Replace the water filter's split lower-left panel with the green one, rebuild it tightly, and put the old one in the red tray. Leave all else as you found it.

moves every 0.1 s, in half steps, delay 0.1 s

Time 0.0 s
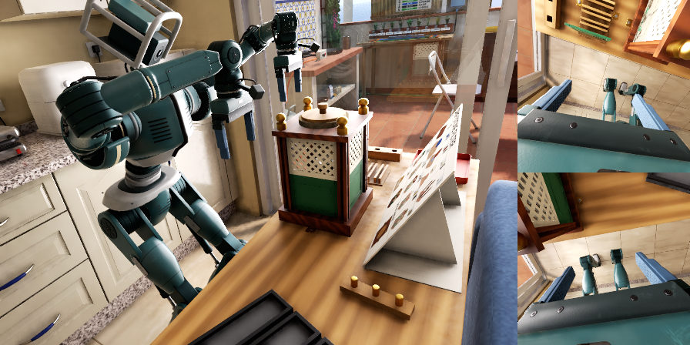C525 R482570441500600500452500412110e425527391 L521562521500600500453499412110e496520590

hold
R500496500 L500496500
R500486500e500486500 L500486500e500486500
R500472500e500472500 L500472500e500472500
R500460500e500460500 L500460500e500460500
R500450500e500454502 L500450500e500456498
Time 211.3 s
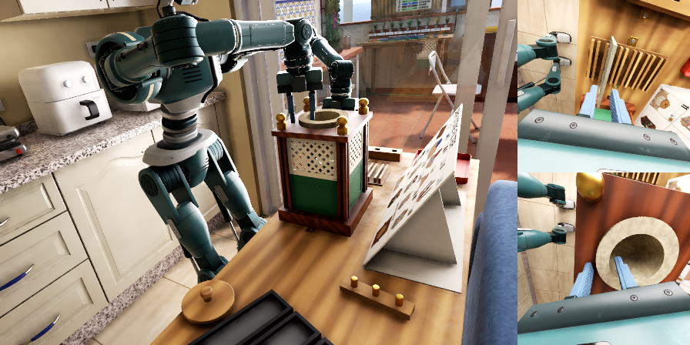C525 R524565463501600500599499484040e463506416 L558602519491598485585500448024e542524596

R500462498
R494434491500506500500
R483422477500508500506
R461442451500508500500
R442478426500508500500
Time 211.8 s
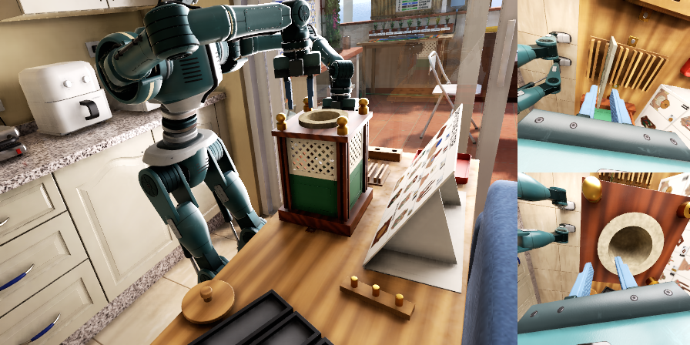C525 R521551459502600500598498480045e457499413 L558602520491598485585500448024e542524596

R433498412500508502500
R430504408500508502500
R431508412500508502500
R433514414500508500500
R433526414500508500500
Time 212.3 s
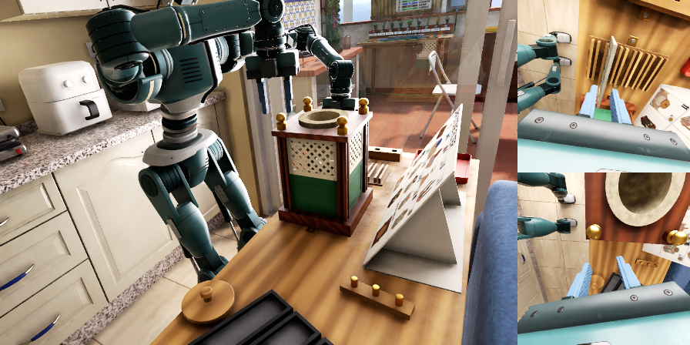C525 R506551439501600500596499473046e439502402 L558602519491598485585500448024e542524596

R436540417498508502500e415522475
R441552424498508502500
R444562428500508502500
R445570432500508500500
R447574433500508500500
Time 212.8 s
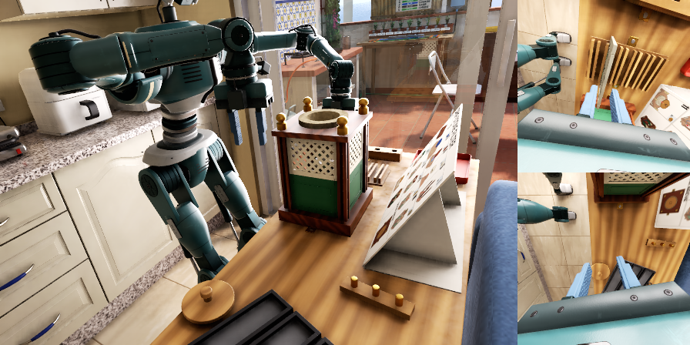C525 R490562417501600500594499466046e417509395 L558602520491598485585500448024e542524596

R450572437500508500500
R448574435498508502500
R447574433498508500500
R447576433500508500500
R450574435500508500500
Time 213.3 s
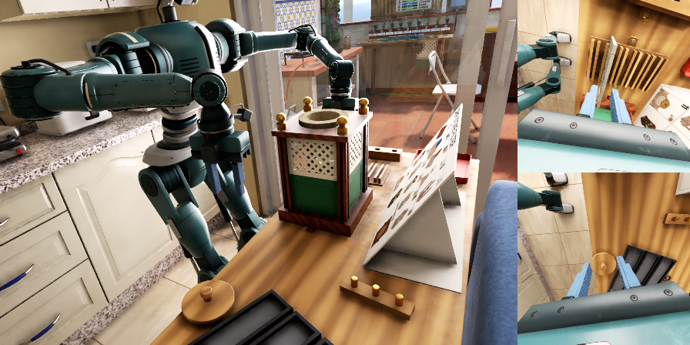C525 R475584397500600500591500459046e398519394 L558602519491598485585500448024e542524596

R450574435498508500500
R450578437498508500500
R453580440500508500500e486512503
R464584456500508500500e502510500
R478582472500508500500
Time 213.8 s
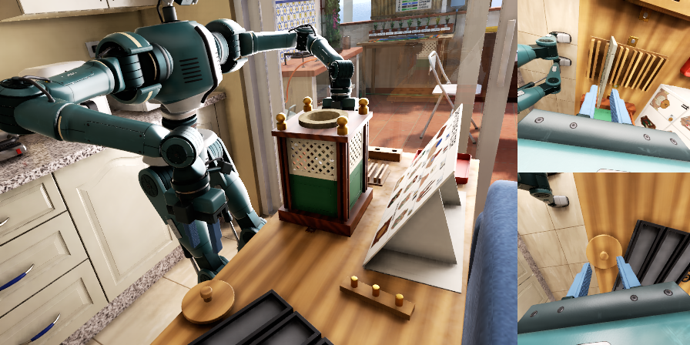C525 R463602382500600500588500453046e393522396 L558602519491598485585500448024e542524596

R489568488
R497548495498504500500
R500524500
R500508500
hold
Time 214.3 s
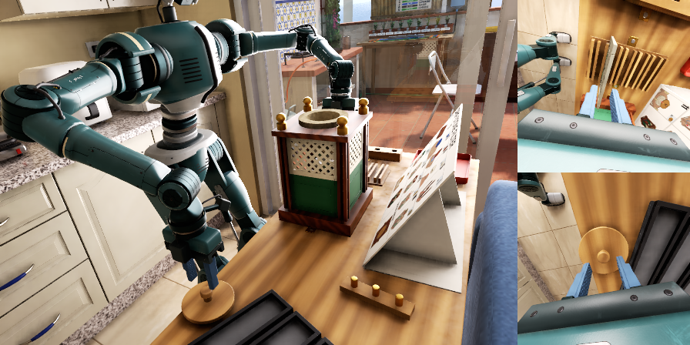C525 R460618378500600500586500449046e396526395 L558602519491598485585500448024e542524596

hold
R500510502502500500494 L500508500
R500522502 L500518498
R500536500 L498532498
R500544498 L498540498502500500500
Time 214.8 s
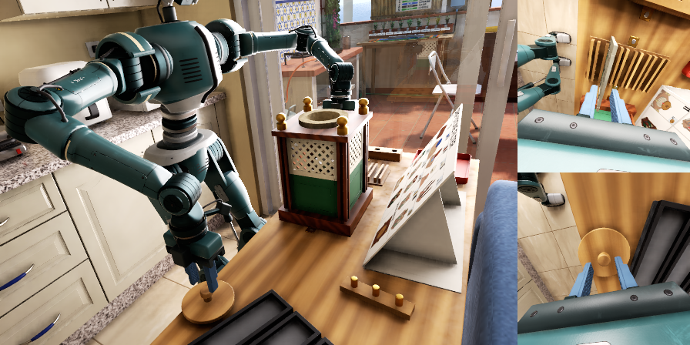C525 R460621378500600500586500449040e397526395 L558604519491598485585500448024e542525595

R500542500 L500536498
R500530500 L500524498
R500514500 L500512500
hold
hold
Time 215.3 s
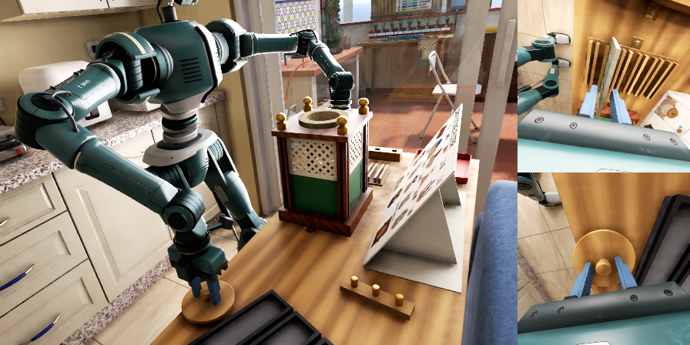C525 R460629378500600500586500449040e401530395 L557611519491599486585500448024e543528593

R500500500500500498460 L500500500500500500476
hold
R500500500500500500500
hold
hold
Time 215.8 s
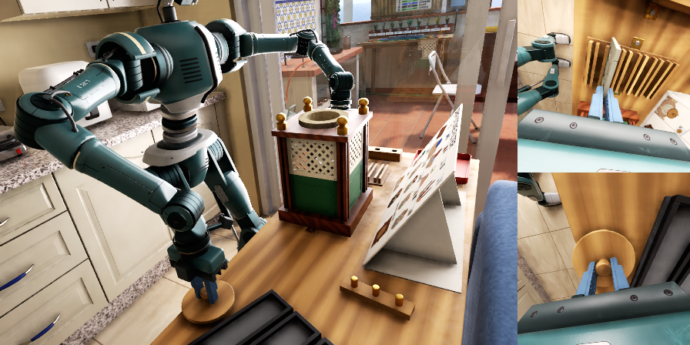C525 R460629378500600500586500449024e401530395 L557611519491599486585500448005e543528593

hold
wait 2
R500482500 L500484500
R500462500 L500466500
R505430503 L502436500498500498500
R510408508 L506416499497500496500
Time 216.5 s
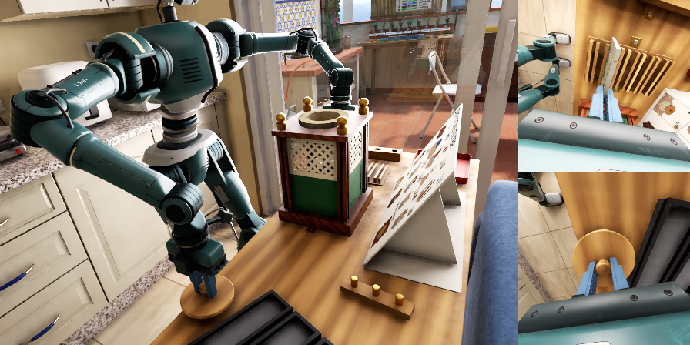C525 R460624378500600500586500449024e399528395 L557606519491599486585500448005e543527594

R526398519 L521418492493500487500
R541404530e504472497 L536434484487500478500e496470519
R555412540 L547456480482500473500
R560416545 L550470477479500470500
R563418546 L550478477479498470500
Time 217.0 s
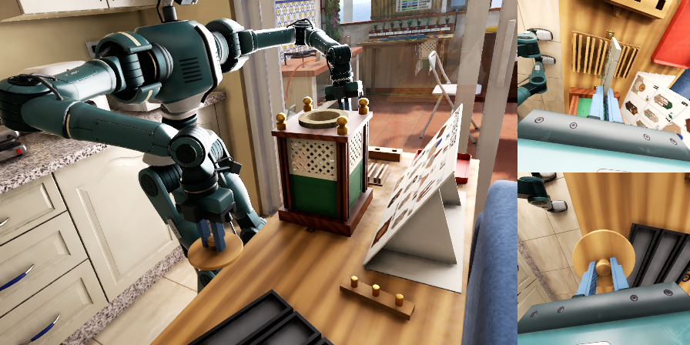C525 R470599386500600500586500449024e397521395 L566589516507597475584481449005e541520599

R563418546 L550478477481498469500
R563418546 L550478477481500469500
R563420546 L548478478479500470500
R563418546e564468501 L548478478479500470500
R562418544e564460505 L545480480482500471500
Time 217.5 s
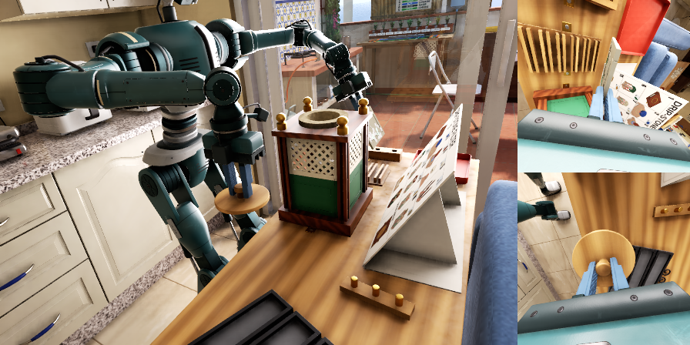C525 R488575400500600500586500449024e412514394 L580583509536583458573447456005e540521602

R562420544 L534484485487500478500
R561420547 L520488490491500486500
R564422550 L509494496
R564426552 L502498500
R566436562
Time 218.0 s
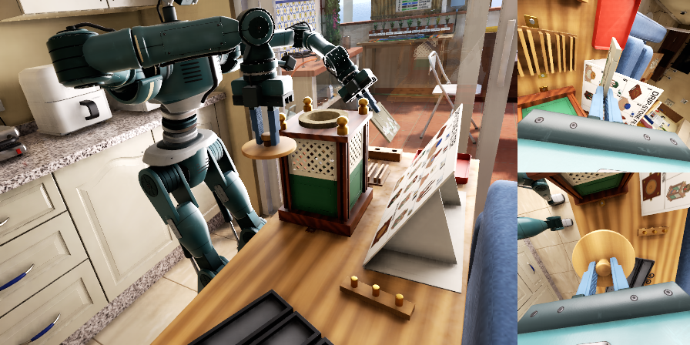C525 R502556411500600501586500449024e426506396 L585580507545576452566436460005e539522603

R566450572498500500500 L500500500
R566466582
R563480587
R562490591
R560496594
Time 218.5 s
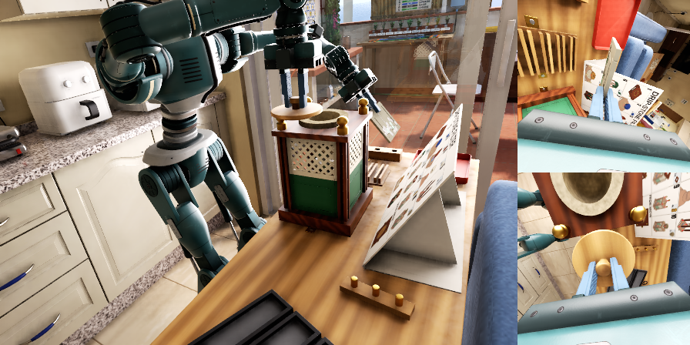C525 R519545432500600500586500449024e447499406 L585580507545576453566436460005e539522603

R561498596
R560500594
R557510586
R549524576
R530536547
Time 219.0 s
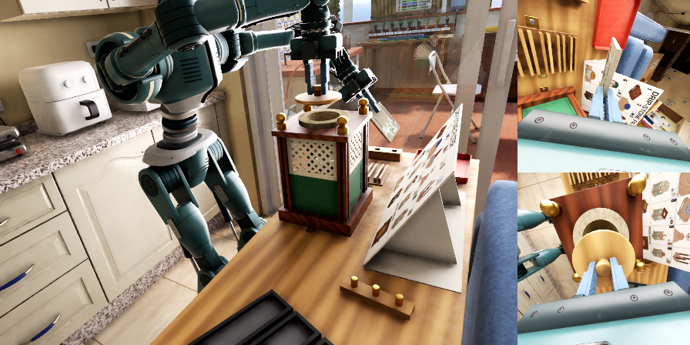C525 R534546457499600500586500449024e466498421 L585580507545576453566436460005e539522603

R512538518
R500524500
hold
hold
hold
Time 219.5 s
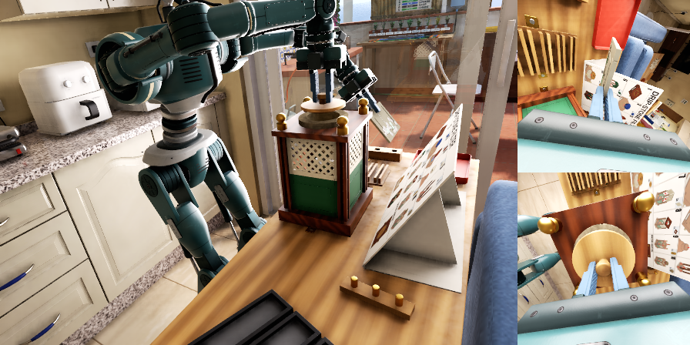C525 R537553461500600500586500449024e470501425 L585580507545576452566436460005e539522603

R500508498
R500518498500498502500
R500524500
R500522500
R500518500e500504498
R500516500500500500516e500500500
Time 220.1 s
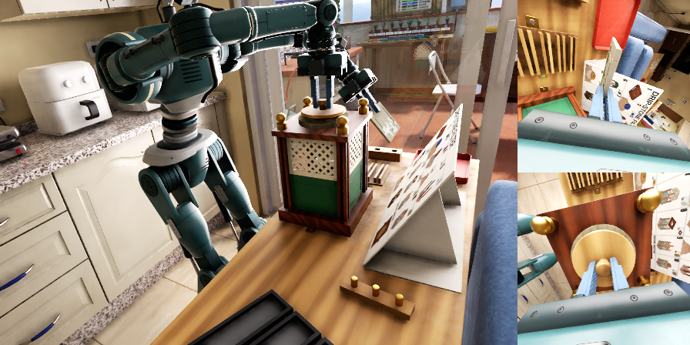C525 R537557461499600500587501450024e470503425 L585580507545576453566436460005e539522603

hold
hold
R500500500
hold
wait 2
R500484500
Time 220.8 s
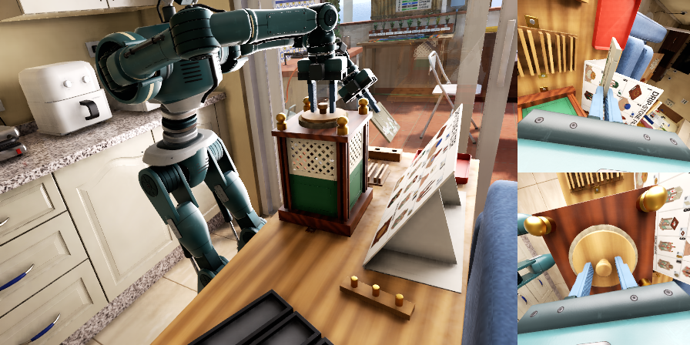C525 R537559460499600500587501450040e470503425 L585580507545576453566436460005e539522603

R498464500
R493438497
R481428490
R453442473
R424466459
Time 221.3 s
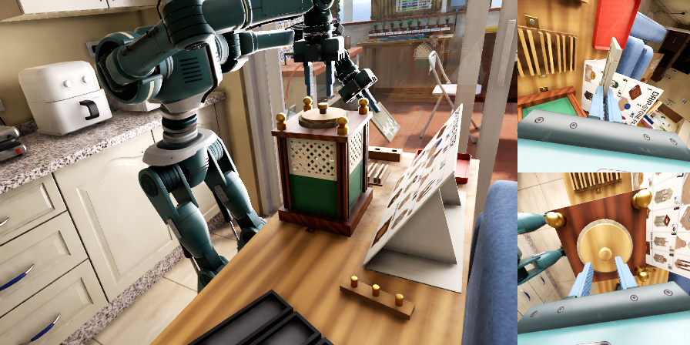C525 R534546459499600500587500450040e468498425 L585580507545576452566436460005e539522603

R406484450
R402494451
R402496451500500500500
R401496449
R401496449
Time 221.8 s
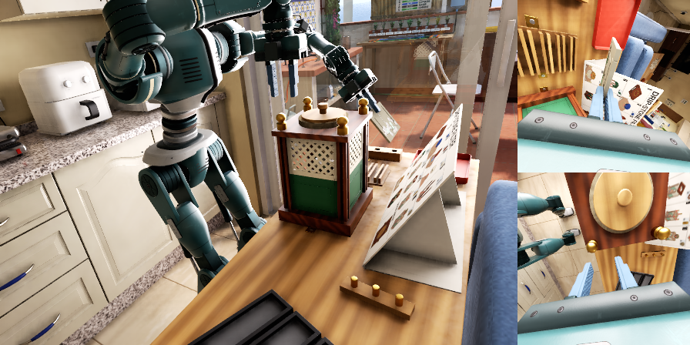C525 R510543446500600500586500450040e448496408 L585580507545576452566436460005e539522603

R400498449
R400498449
R401496449
R403496449
R401498449
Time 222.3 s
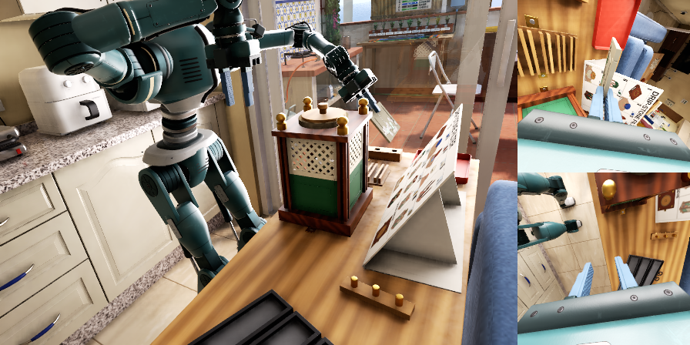C525 R482542431500600500586500450040e416501396 L585580507545576452566436460005e539522603

R404498451
R411496453
R431496463
R454498477
R477500488
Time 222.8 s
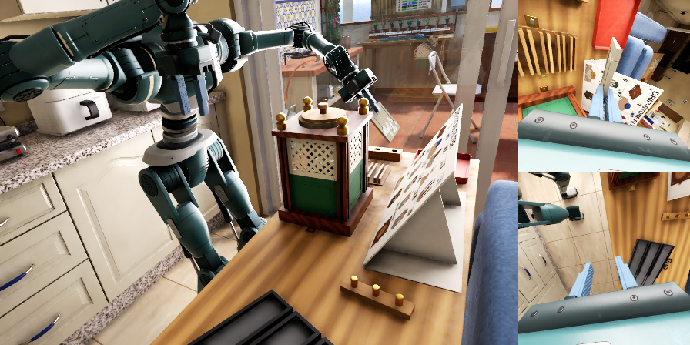C525 R463541420500600500586500450040e396508396 L585580507545576452566436460005e539522603

hold
hold
hold
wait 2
B503504500
B507511499
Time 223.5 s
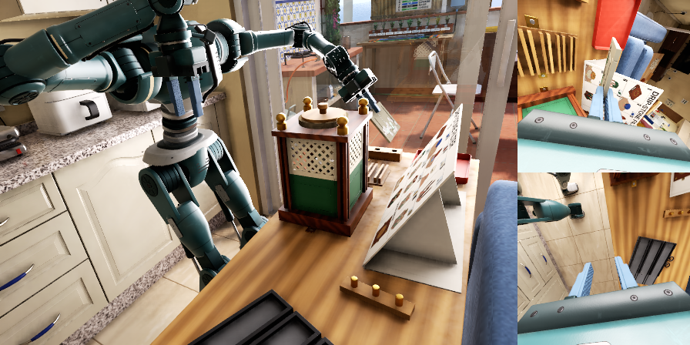C525 R461541419500600500586500450040e393509396 L585580507545576453566436460005e539522603

B513519499
B518526498
B521531498
B522532498
B521532498
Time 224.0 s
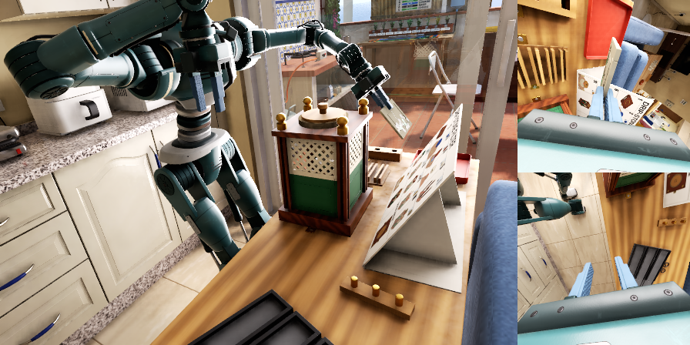C525 R474541425500600500586500449040e404509402 L598580512545576452566436460005e551522607

B519528498
B516524498
B512517499
B506509500
hold
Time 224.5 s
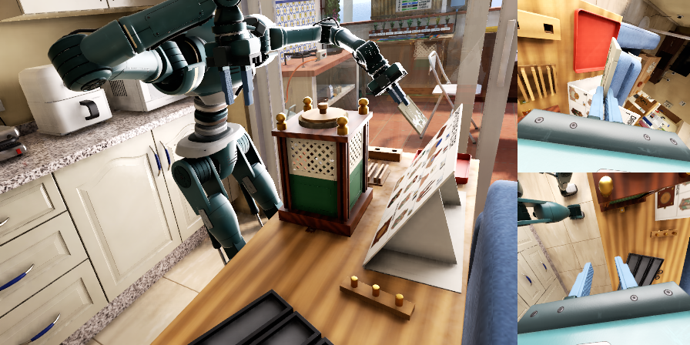C525 R487541432499600500586500449040e418509409 L613581518544576452566436460005e567522614

hold
hold
hold
hold
hold
